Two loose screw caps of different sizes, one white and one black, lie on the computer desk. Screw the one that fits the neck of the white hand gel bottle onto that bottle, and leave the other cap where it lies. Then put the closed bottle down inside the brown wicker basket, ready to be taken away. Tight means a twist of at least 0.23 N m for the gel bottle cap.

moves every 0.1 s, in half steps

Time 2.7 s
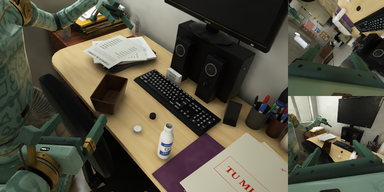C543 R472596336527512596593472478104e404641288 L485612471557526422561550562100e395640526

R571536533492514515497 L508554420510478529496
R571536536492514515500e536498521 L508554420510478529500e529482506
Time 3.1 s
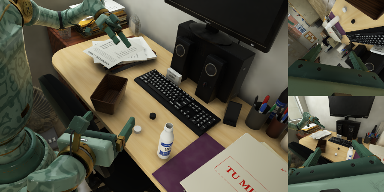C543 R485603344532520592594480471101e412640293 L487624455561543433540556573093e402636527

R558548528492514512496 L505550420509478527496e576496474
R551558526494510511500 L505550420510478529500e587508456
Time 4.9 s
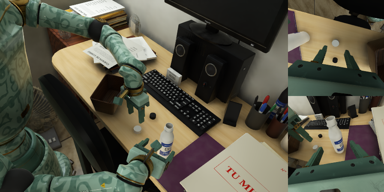C543 R523663365545543578587500450086e426647319 L503673405507600498435506576056e460615468

L509524478506486519500
L503514486504492510500
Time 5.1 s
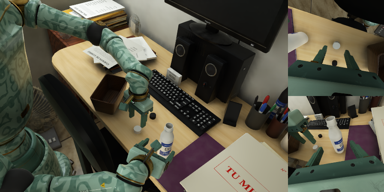C543 R523663365545543578587500450086e426647319 L504675403500600500431500572056e460614460

L500504494501496501497
L500500500500498500497
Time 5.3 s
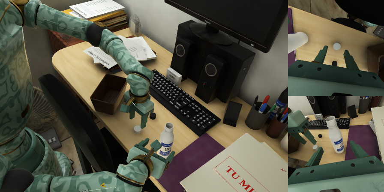C543 R523663365545543578587500450086e426647319 L504675402500600500430500572053e460614458

hold
hold
hold
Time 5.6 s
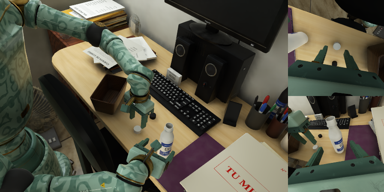C543 R523662365545543578587500450086e426647319 L504675402500600500430500572053e460614458

hold
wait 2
R499496501
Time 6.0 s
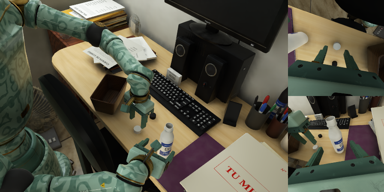C543 R523662365545543578587500450086e426647319 L504675402500600500430500572053e460614458

hold
hold
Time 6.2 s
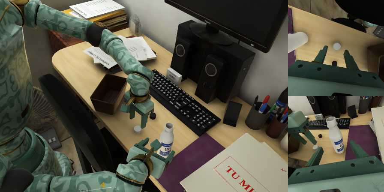C543 R523662365545543578587500450086e426647318 L504675402500600500430500572053e460614458

R501500501500500500485 L499502501500500500497
R512508519 L500522506
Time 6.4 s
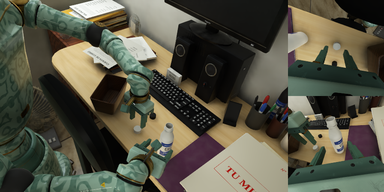C543 R523662365545543578587500450071e426647319 L504675402500600500430500572050e460614458

R524516538500500500493 L504542510
R531520545 L505552512
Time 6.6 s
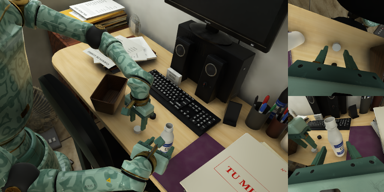C543 R526664369545543578587500450064e428646322 L505680404500600500430500572050e459617458

R531522545 L504552510
R522520539 L500540506
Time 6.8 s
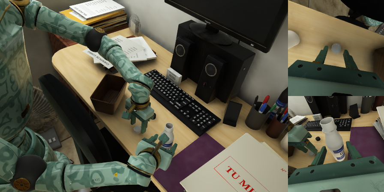C543 R530667375545543578587500450064e432644327 L505687405499600500430499572050e458620458

R516514529500500500500 L499526501499500499497
R506506516 L500512500
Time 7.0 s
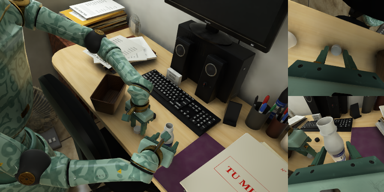C543 R531668377545543578587500450064e434642330 L505689405500600500430500572047e458622457

R501502504
hold
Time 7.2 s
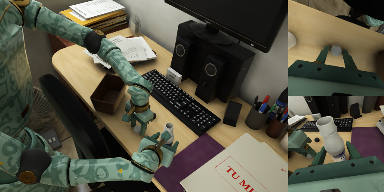C543 R532669378545543578587500450064e434642331 L505690405500600500430500572047e458622457

R500498500500500500460 L499498501500500500460
R499498501500500500460 L499498501500500500460
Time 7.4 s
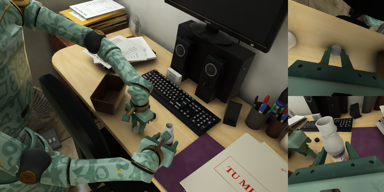C543 R532669378545543578587500450047e434641331 L505690405500600500430500572031e458622458

R499498501500500500460 L500498500500500500490
R499500499500500500490 L499498499500500500490
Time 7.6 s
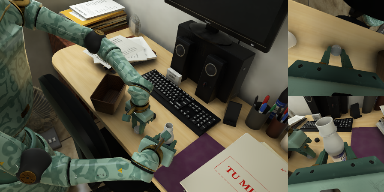C543 R532669378545543578587500450047e434642331 L505690405500600500430500572031e458622458

R499500499500500500490 L497500500500500500490
R499500499500500500490 L499500501
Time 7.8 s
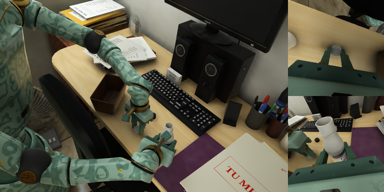C543 R532669378545543578587500450047e434642331 L505690405500600500430500572031e458622457

hold
hold
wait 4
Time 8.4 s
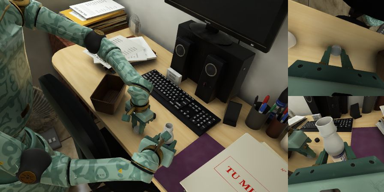C543 R532669378545543578587500450047e434642331 L505690405500600500430500572031e458622458

R497484500 L499476499
R494468500499498501500 L497450500500496500500
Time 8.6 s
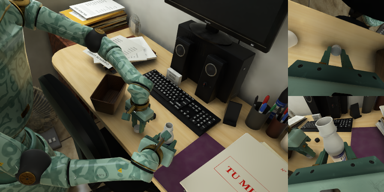C543 R531668378545544578587500450047e434642330 L505688405500600500430500572031e458621458

R484450504500492500500 L494422500500484500500
R470442506501484499500 L492402500500476500500
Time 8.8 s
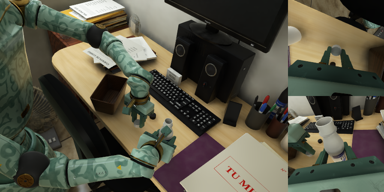C543 R530663378543544579588500452047e434641328 L505680405500600499426501568031e459617460

R457442507501478499500 L489394500501470501500
R450446508501476499500e495496480 L489394497501466501500
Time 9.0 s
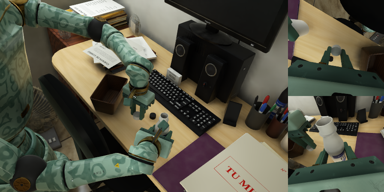C543 R524656379535544583592500461047e433641325 L504666404501600500417501556031e461611462

R446450509501474499500 L489394497501466501500
R443454509500474500500 L487394495501466501500
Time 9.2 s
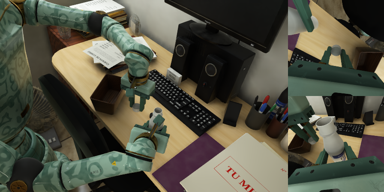C543 R518651380527544586595500470047e432641323 L503654404501600500411501545031e462605463

R442454510500474500500 L488394490501466501500
R442454507501474499500 L488396481501466501500
